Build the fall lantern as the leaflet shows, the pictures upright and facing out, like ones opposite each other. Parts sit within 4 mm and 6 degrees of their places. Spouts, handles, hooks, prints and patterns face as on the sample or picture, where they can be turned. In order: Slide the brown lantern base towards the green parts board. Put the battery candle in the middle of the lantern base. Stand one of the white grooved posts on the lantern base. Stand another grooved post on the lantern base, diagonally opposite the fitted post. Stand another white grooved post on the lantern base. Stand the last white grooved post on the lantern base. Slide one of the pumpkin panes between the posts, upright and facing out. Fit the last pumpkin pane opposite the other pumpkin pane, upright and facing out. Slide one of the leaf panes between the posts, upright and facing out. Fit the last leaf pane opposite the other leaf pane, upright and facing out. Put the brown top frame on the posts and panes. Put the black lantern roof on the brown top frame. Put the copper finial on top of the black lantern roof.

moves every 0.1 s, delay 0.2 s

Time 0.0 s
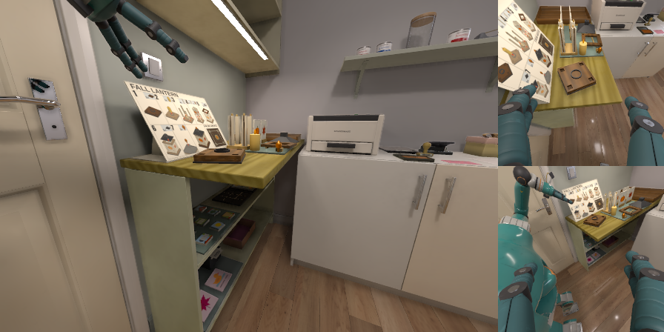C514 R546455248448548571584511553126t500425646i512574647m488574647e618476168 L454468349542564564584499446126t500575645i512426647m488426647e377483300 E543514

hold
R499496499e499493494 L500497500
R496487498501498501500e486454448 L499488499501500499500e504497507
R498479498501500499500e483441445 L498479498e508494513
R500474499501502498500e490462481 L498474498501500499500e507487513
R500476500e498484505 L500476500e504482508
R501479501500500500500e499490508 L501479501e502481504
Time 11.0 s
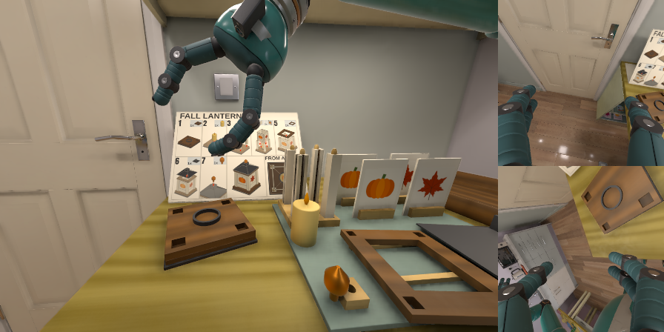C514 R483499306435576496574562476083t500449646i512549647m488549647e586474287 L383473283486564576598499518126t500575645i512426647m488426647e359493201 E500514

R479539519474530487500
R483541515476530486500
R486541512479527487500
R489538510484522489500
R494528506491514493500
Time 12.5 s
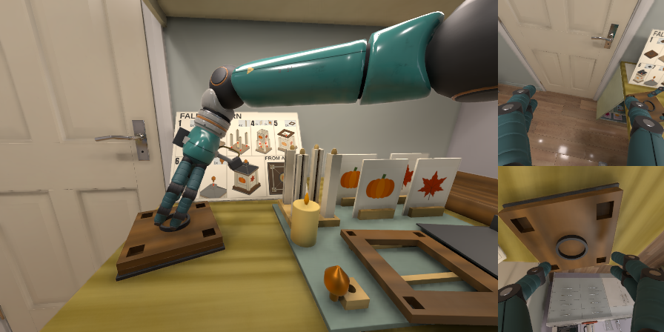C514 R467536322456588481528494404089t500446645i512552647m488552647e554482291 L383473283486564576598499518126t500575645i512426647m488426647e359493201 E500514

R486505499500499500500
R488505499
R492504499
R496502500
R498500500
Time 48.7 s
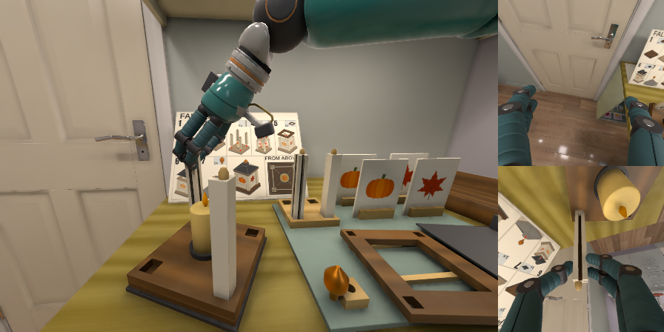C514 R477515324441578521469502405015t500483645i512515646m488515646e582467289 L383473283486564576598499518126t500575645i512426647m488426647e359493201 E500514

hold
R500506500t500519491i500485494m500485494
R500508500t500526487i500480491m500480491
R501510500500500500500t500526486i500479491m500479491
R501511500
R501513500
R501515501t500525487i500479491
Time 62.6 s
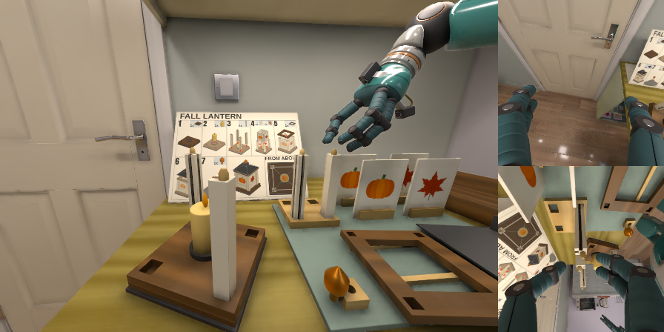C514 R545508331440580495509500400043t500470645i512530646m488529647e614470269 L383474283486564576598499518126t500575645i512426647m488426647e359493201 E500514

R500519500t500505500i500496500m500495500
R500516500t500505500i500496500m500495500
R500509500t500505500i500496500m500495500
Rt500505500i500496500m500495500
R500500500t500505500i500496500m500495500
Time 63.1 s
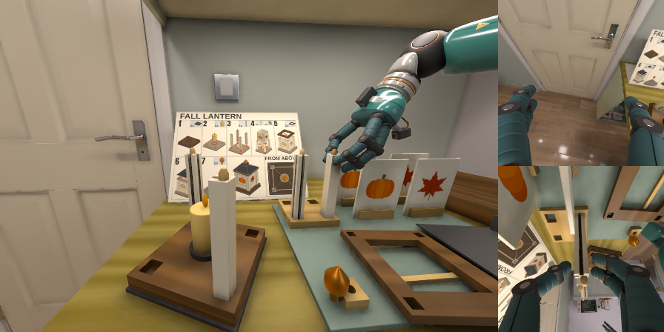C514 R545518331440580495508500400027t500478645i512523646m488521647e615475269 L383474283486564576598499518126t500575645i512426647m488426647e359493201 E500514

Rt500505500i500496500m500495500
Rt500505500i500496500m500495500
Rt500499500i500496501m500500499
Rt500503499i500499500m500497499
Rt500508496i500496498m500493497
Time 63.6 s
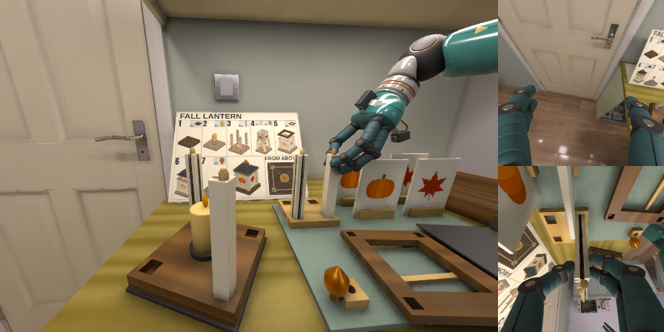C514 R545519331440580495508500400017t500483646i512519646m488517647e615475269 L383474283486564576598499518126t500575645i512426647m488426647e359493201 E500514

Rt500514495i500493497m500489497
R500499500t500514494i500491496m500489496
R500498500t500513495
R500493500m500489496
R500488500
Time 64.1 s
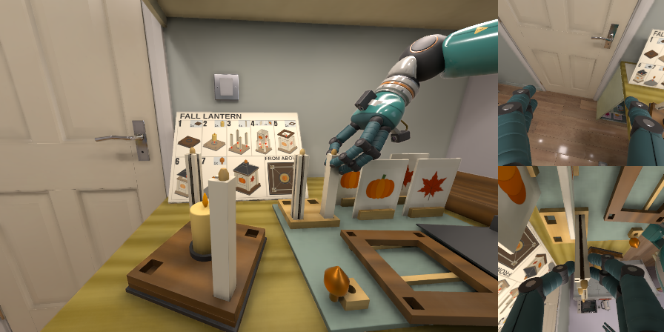C514 R545519331440580495508500400015t500485645i512518646m488516647e615475269 L383474283486564576598499518126t500575645i512426647m488426647e359493201 E500514

R500481500
R499476498500501500500
R495471491500503500500
R489468483500505500500
R482466474500509500500
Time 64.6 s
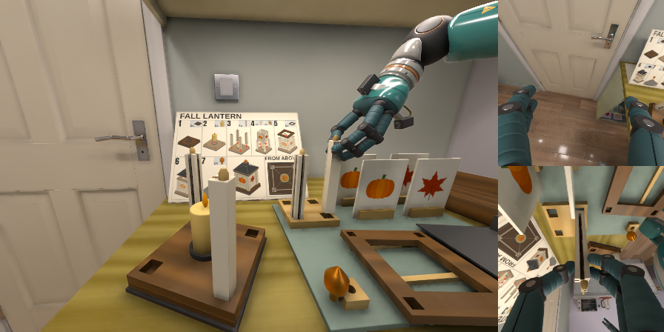C514 R545511331440580496507500400015t500485645i512517646m488516647e615471268 L383474283486564576598499518126t500575645i512426647m488426647e359493201 E500514

R474466467500511500500
R465468467500509500500
R457473471499506500500e492479505
R450477476499504500500e483483515
R446480480e476486521
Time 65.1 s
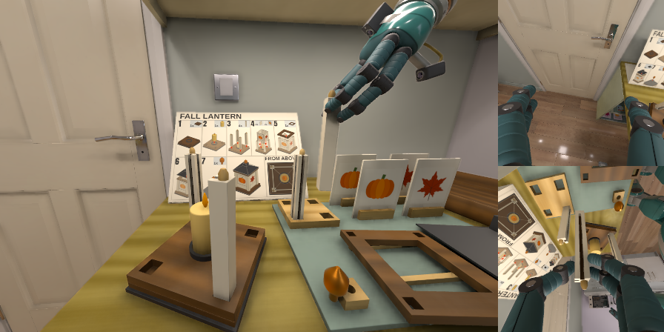C514 R533493318440580506492501400015t500485645i512517646m488516647e619461263 L383474283486564576598499518126t500575645i512426647m488426647e359493201 E500514

R444484482500502501500
R443487483500502501500
R443494483499503500500
R443501484500504500500
R445514485500506500500
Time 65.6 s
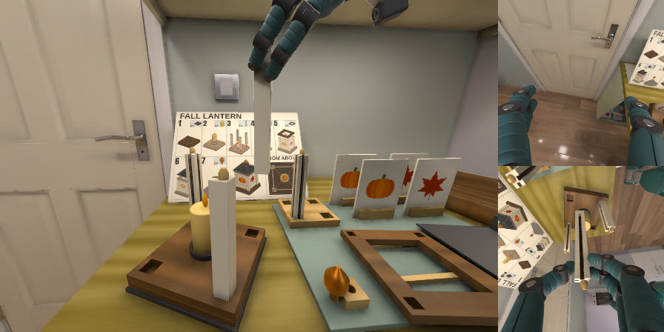C514 R503483307440579508487500401015t500485645i512517646m488516647e605453274 L383473283486564576598499518126t500575645i512426647m488426647e359493201 E500514

R449524486500508500500
R457536488500508501500
R467543491500507501500
R479545494500505500500
R489540498500503500500
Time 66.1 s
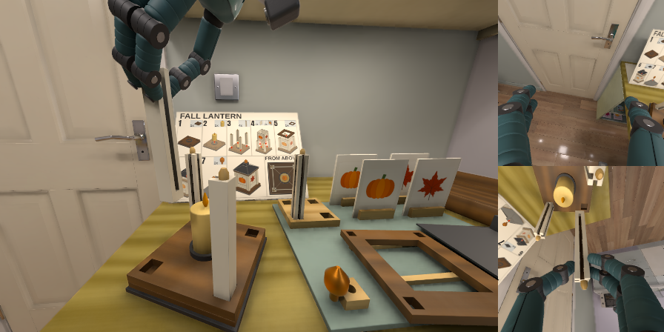C514 R475492300441580514476500403015t500485645i512517646m488516647e583450286 L383474283486564576598499518126t500575645i512426647m488426647e359493201 E500514

R497529499
R500516500
R500508500
R500504500
hold
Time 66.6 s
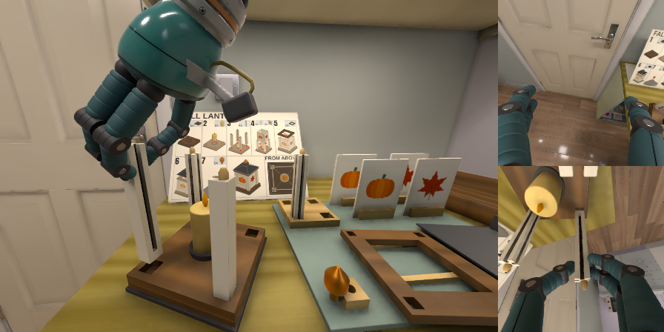C514 R469510298442579517472499404015t500485645i512517646m488516647e577459289 L383473283486564576598499518126t500575645i512426647m488426647e359493201 E500514

hold
hold
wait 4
R500502501501498501500
R500504502501495502500
R500506501500495501500
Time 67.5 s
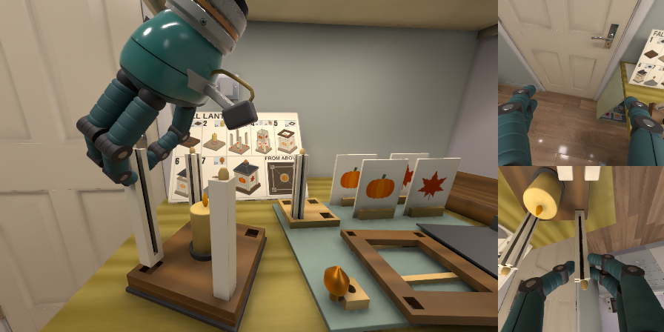C514 R469511298441579517472500404015t500485645i512517646m488516647e577460289 L383474283486564576598499518126t500575645i512426647m488426647e359493201 E500514

R500506501499496501500
R499507500e500502500
R500506500500500500500
R500504500
R500505500
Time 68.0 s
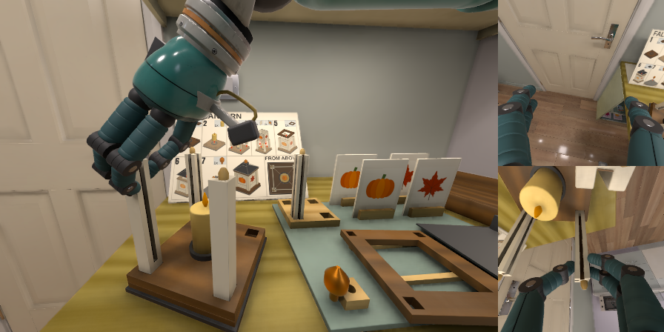C514 R468514298439578513478499402015t500485645i512517646m488516647e578463289 L383474283486564576598499518126t500575645i512426647m488426647e359493201 E500514

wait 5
Rt500506498i500496499m500494498
R501502500t500499500i500499500m500499500
Rt500498500i500501500m500502500
R500500500t500498500i500503500m500503500
R500496500t500497500i500504500m500504500
R500489500t500492500i500508500m500508500
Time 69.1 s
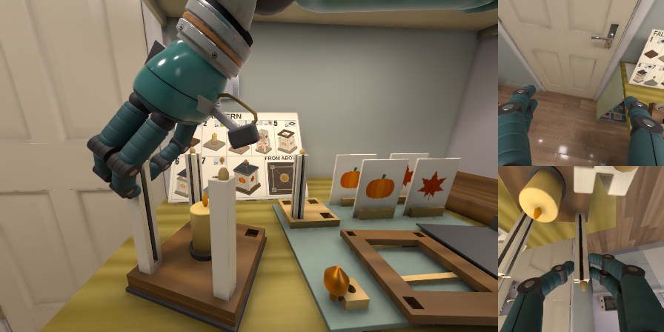C514 R469515298439578513478499402018t500482645i512518646m488517647e578463289 L383474283486564576598499518126t500575645i512426647m488426647e359493201 E500514

R500482499t500492500i500506501
R500479498t500494500i500503501
R500484494
R501493490
R502498489
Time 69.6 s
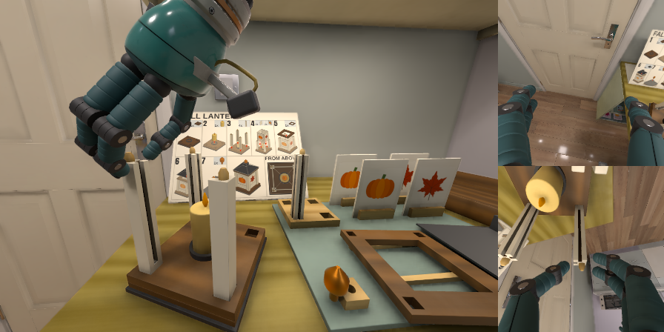C514 R468507298439578513478500402034t500474646i512525647m488525647e578459289 L383473283486564576598499518126t500575645i512426647m488426647e359493201 E500514

R501500492
R501501495
R500501497
hold
R500500499
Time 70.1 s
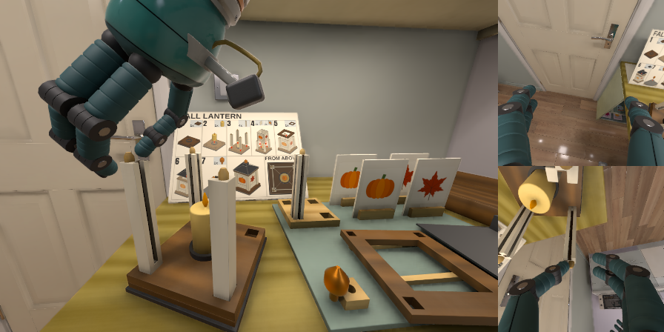C514 R469506293439578513478499402034t500474646i512525647m488525647e579457288 L383474283486564576598499518126t500575645i512426647m488426647e359493201 E500514

hold
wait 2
R500503500
R501506500
R501508500
R501512500
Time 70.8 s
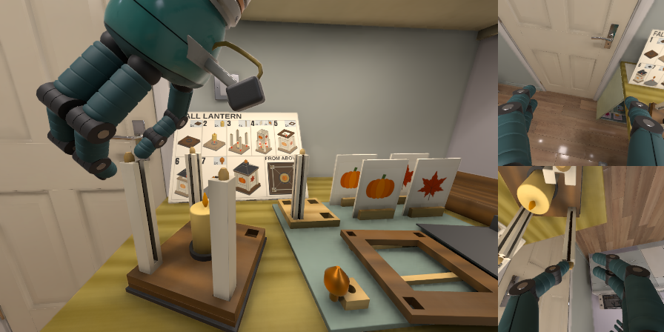C514 R469507293439578513478500402034t500474645i512525647m488525647e579458288 L383474283486564576598499518126t500575645i512426647m488426647e359493201 E500514

R500514500
R500516499
R500517499
R501517499e499506501
R501520499t500499502
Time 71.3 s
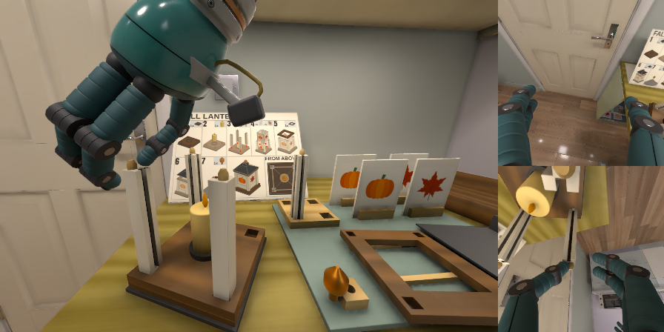C514 R469509294438577515478501402033t500474645i512525647m488525647e579460289 L383474283486564576598499518126t500575645i512426647m488426647e359493201 E500514

R501521499
R501521499t500497503
Rt500496503
R501516499
R501511498t500494504
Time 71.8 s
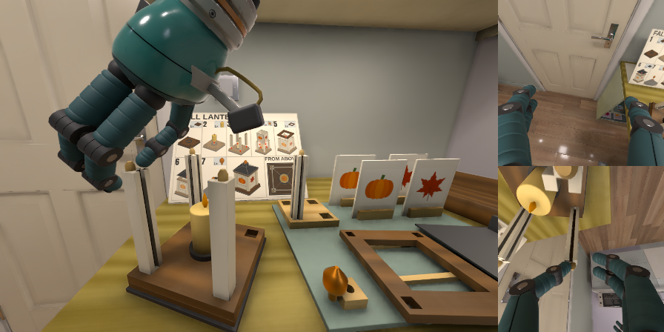C514 R469510294437576517478503402031t500477644i512525647m488525647e579460289 L383474283486564576598499518126t500575645i512426647m488426647e359493201 E500514

R501505499t500494504
R501500499t500494503
R500494500t500495502
R500490500
R500491500t500501499
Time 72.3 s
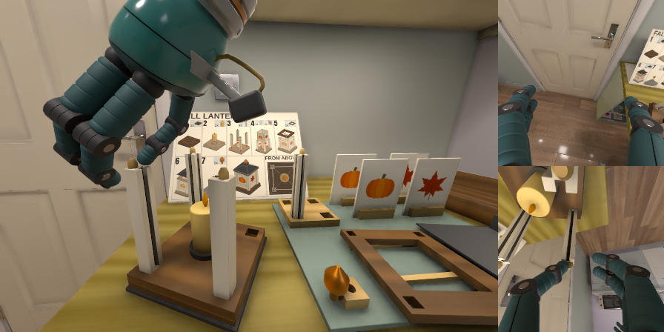C514 R469508293439578514478501402036t500472647i512525647m488525647e579459289 L383473283486564576598499518126t500575645i512426647m488426647e359493201 E500514

R500496500t500503498
hold
Rt500502499
hold
hold
R499502506500503499500
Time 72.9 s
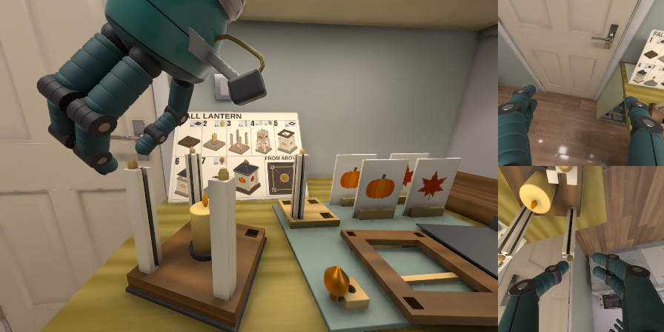C514 R469506293439578513478499402035t500473646i512525647m488525647e579457288 L383473283486563576598499518126t500575645i512426647m488426647e359493201 E500514

R498503513500506499500
R497507514500506499500
R498513510500504499500
R499517506500502499500e496505502
R500516502
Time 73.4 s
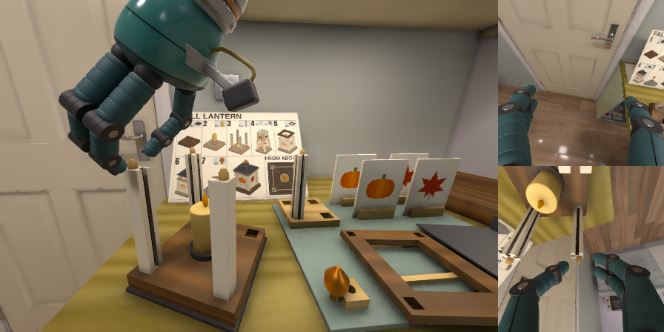C514 R469508298441579517471500404034t500473646i512525647m488525647e577457289 L383473283486564576598499518126t500575645i512426647m488426647e359493201 E500514

R500510500
hold
hold
hold
R500504500t500506500i500494500m500494500
R500508500
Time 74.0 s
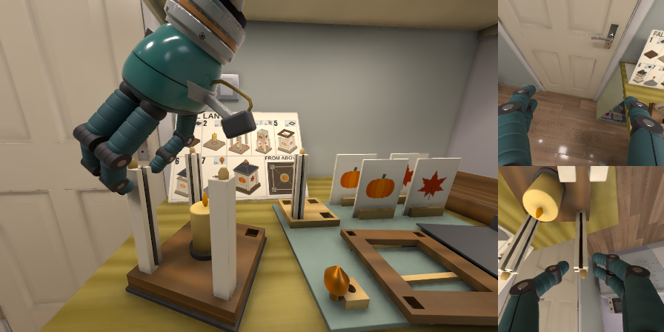C514 R468513299442579518470500405034t500473646i512525647m488525647e576460289 L383473283486564576598499518126t500575645i512426647m488426647e359493201 E500514

R500509500t500506500i500494500
R500506500t500506500i500494500m500494500
R500504500t500506500i500494500m500494500
Rt500506500i500494500m500494500
Rt500501500i500500499m500497500
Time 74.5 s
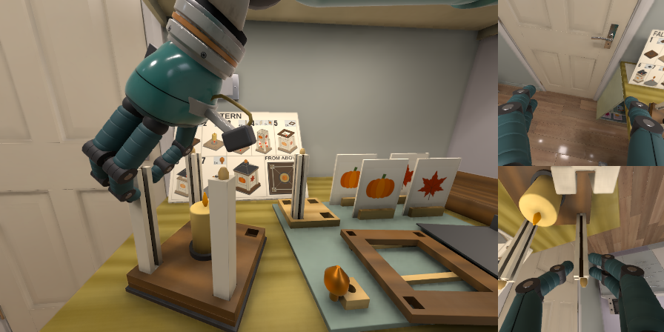C514 R468516299442579518470500405022t500480646i512519647m488519647e576462290 L383473283486564576598499518126t500575645i512426647m488426647e359493201 E500514

R500501499t500506497i500495498m500496498
Rt500511495i500491496m500493496
R499501498t500515494i500488496m500490496
hold
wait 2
Rt500513495
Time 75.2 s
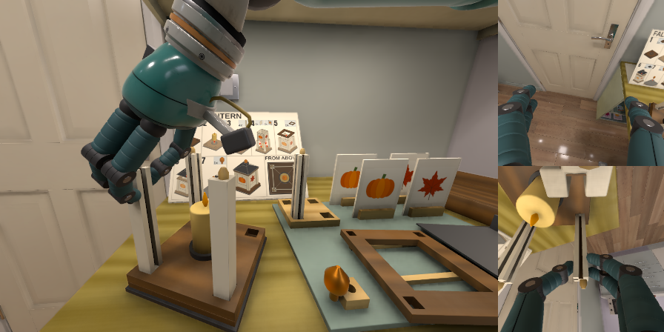C514 R468516298442579518470500405015t500484645i512516647m488516646e576462290 L383473283486564576598499518126t500575645i512426647m488426647e359493201 E500514

R499501499
R499501498
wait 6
Rt500507497i500495498m500495498
R500500500t500499500i500499500m500499500
Rt500498500i500502500m500502500
Rt500498500i500503500m500503500
Rt500497500i500504500m500504500
Rt500492500i500508500m500508500
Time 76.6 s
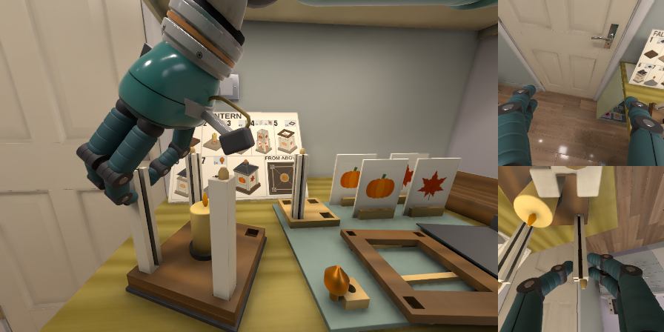C514 R468516297442580518470500404018t500482646i512517647m488517647e576462290 L383473283486564576598499518126t500575645i512426647m488426647e359493201 E500514

Rt500488500i500511500m500512500
Rm500510500
hold
Ri500503500
hold
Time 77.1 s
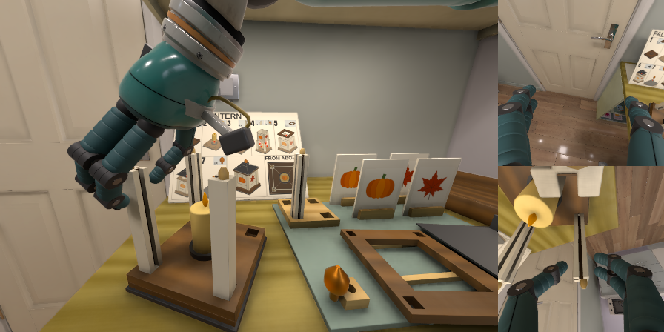C514 R468516297442580518470500405041t500470646i512528647m488528647e576462290 L383473283486564576598499518126t500575645i512426647m488426647e359493201 E500514

hold
R500497500
R500491500
R500483500
R500476499
R505472502e506481496
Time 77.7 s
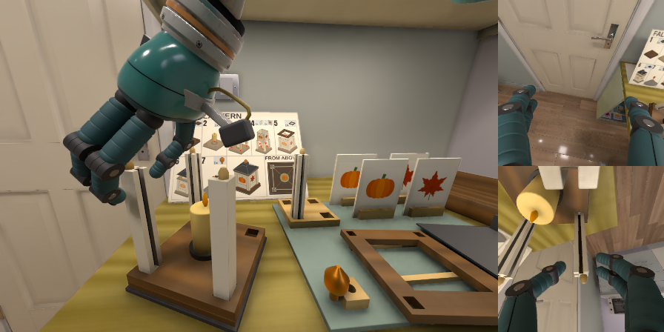C514 R468514297442580518470500405044t500469646i512530647m488530647e576461290 L383473283486564576598499518126t500575645i512426647m488426647e359493201 E500514

R514470507
R524472513500499500500
R534477519500497500500
R542483524499494500500
R548488528499490499500
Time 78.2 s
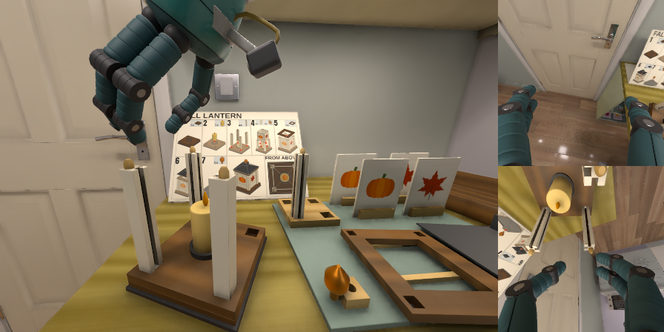C514 R476499302442579518471500404044t500469646i512530647m488530647e582453287 L383473283486564576598499518126t500575645i512426647m488426647e359493201 E500514

R551493530500488499500
R551496530500486500500
R551499529500486500500
R551502530500486500500
R548506528500486501500
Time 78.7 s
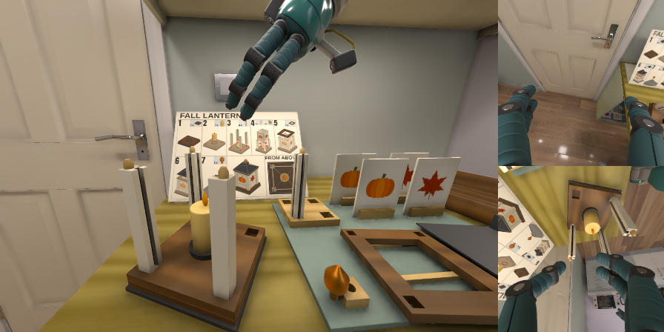C514 R503494316440580505490500400044t500469646i512530647m488530647e601457279 L383473283486564576598499518126t500575645i512426647m488426647e359493201 E500514

R542512526500487501500
R534518521501490501500
R524523515501493501500
R515522509500495500500
R506517504500498500500
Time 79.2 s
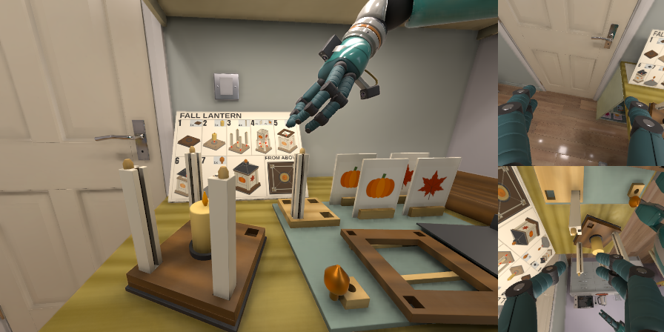C514 R526500329439579493512500401044t500469646i512530647m488530647e606465276 L383473283486564576598499518126t500575645i512426647m488426647e359493201 E500514

R501510502
R500506500
hold
hold
hold
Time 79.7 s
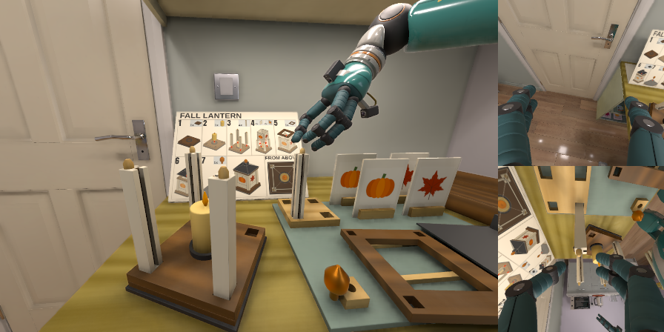C514 R528507330439579491515500401044t500469646i512530647m488530647e607470276 L383473283486564576598499518126t500575645i512426647m488426647e359493201 E500514

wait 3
R500507500t500505500i500495500m500495500
R500514500
R500519500t500505500i500495500m500495500
R500520501t500505500i500495500m500495500e500505499
R500519501t500505500i500495500m500495500
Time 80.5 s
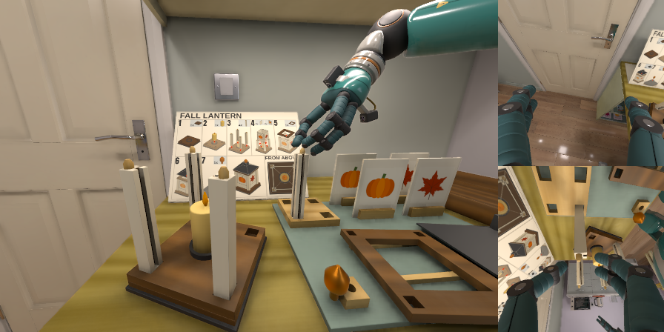C514 R528509330439579491515500401040t500471646i512528647m488528647e607471276 L383473283486564576598499518126t500575645i512426647m488426647e359493201 E500514

R500514501t500505500i500495500m500495500
R500510500t500505500i500495500m500495500
Rt500505500i500495500m500495500
Rt500505500i500495500m500495500
Rt500505500i500495500m500495500
